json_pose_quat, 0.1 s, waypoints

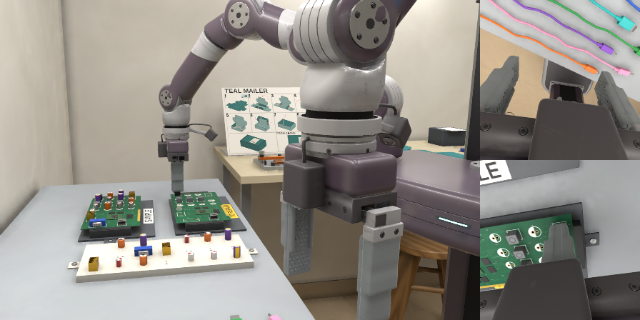R 289 -603 34, 0 0 -100, -28 -96 0, 0. L 429 150 132, 0 0 -100, 0 -100 0, 94. Base. Camera 688 447 319, -47 -86 -19, -88 48 0
{"right": {"position": [0.289, -0.603, 0.034], "rotation": [0.001, 0.990, -0.142, 0.000], "gripper": 0.000}, "left": {"position": [0.429, 0.150, 0.132], "rotation": [0.000, -1.000, 0.000, 0.001], "gripper": 0.094}, "base": [0.000, 0.000, 0.000]}

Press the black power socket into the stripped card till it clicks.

{"right": {"position": [0.289, -0.604, 0.042], "rotation": [-0.001, 0.990, -0.142, 0.000]}, "left": {"position": [0.430, 0.148, 0.132], "rotation": [0.001, -1.000, 0.000, 0.001]}}
